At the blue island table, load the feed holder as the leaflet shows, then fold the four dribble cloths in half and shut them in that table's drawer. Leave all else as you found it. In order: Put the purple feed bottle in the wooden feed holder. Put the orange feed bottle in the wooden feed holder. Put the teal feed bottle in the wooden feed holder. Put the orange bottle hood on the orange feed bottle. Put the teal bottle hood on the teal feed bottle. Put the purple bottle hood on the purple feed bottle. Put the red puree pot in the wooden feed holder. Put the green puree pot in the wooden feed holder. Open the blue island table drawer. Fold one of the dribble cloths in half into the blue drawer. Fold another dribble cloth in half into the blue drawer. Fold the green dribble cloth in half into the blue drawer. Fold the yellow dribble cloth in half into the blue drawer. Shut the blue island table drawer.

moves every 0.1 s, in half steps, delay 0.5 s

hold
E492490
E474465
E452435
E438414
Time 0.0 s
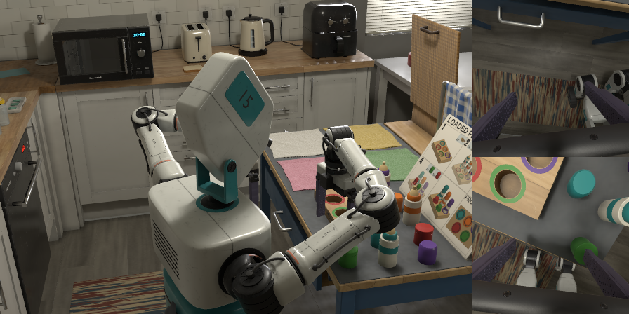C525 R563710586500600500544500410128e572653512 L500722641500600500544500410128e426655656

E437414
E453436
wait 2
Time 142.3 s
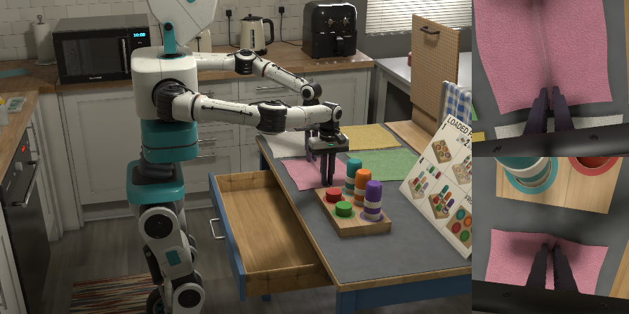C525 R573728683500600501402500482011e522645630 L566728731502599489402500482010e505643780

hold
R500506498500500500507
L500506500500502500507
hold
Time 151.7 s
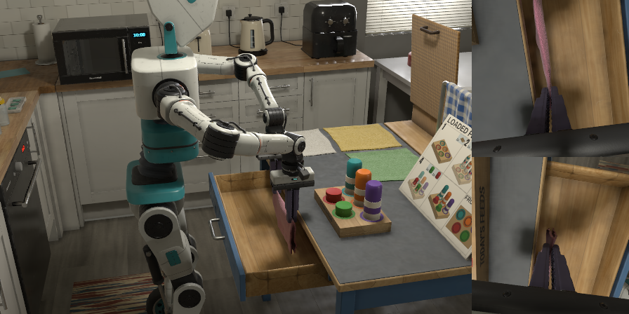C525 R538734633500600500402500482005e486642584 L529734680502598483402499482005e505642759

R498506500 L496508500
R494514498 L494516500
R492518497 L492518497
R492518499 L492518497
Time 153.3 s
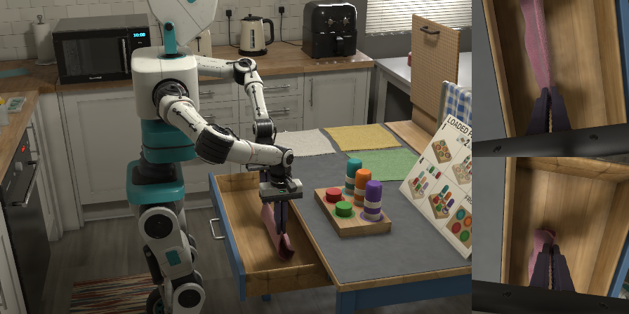C525 R528744631500600500402500482005e482644582 L519744679503598483402499482005e505646758

R480520497 L480520497e496524500
R482518497 L482518497e496522500
R482518497 L482518497e494526500
R482518497 L484518497e494524500
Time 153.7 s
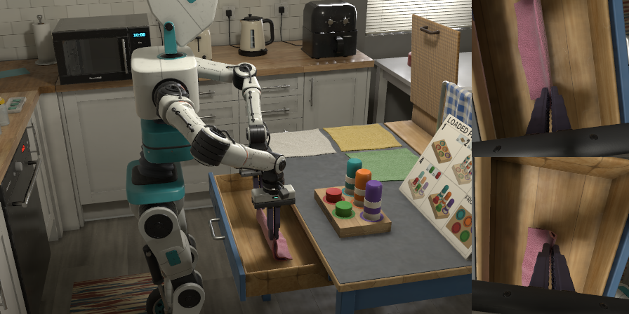C525 R523748630500600500402500482005e479644581 L514748678502598483402499482005e504651758

R484518497 L484518499e494524500
R484518497 L484518497e494524500
R484518497 L484518497e494520498
R484518497 L482518497
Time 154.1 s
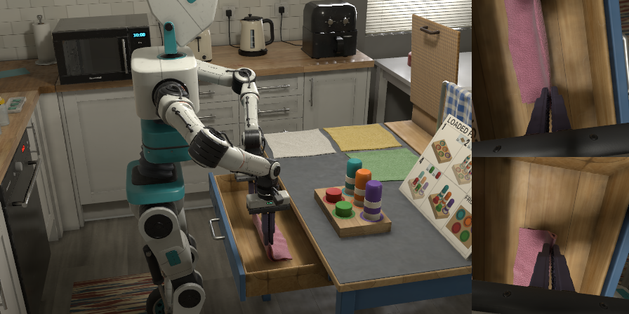C525 R518753629500600500402500482005e478645580 L510753677503598483402499482005e503655757

R486518497 L484516497
R488516497 L488514499e494518500
R488512499 L488514499e492526503
R488512497 L488514499e492522501
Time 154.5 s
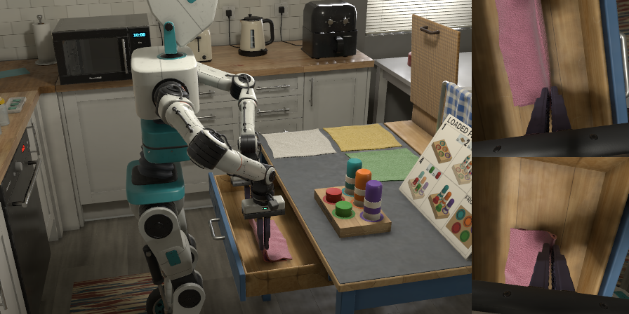C525 R515756629500600500402500482005e477646580 L507756676503598483402499482005e502661757

R488514497 L488514497e492518499
R490512497 L490512497
R494508500 L494506500
R496502500 L498502500
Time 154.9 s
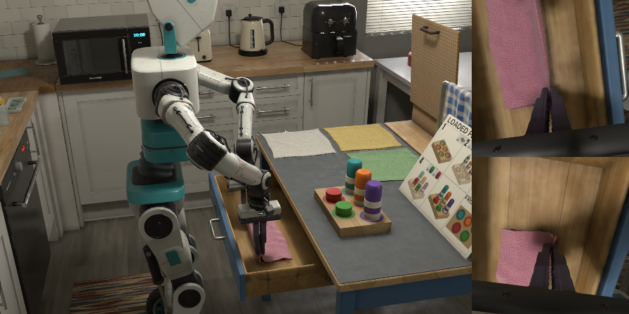C525 R512761628500600500402500482005e477647580 L503760676502598483402499482005e500664757

hold
hold
R498500500500500500519 L496500500500500500519
R496498498 L494498500
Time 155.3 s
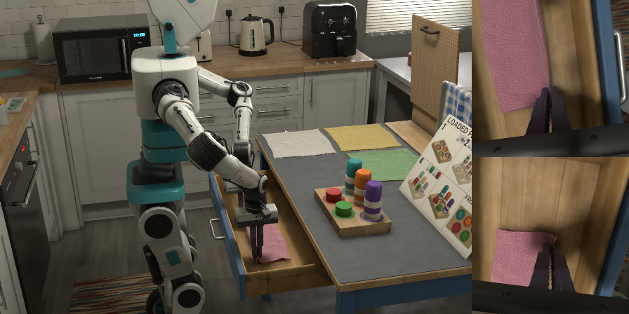C525 R510763628500600500402500482005e477647580 L501763675503598483402499482005e499669757

hold
R498500500
R494500500 L496500498
R490498499 L490500497498500502500
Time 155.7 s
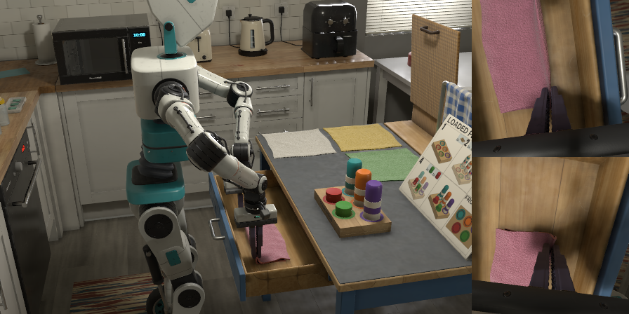C525 R509763628500600500402500482005e477648580 L501763675503598483402499482005e499669757

R488498499 L486498497
R486500497 L488498499498500502500
R486500497 L486498497496500502500
R488498497 L486500497
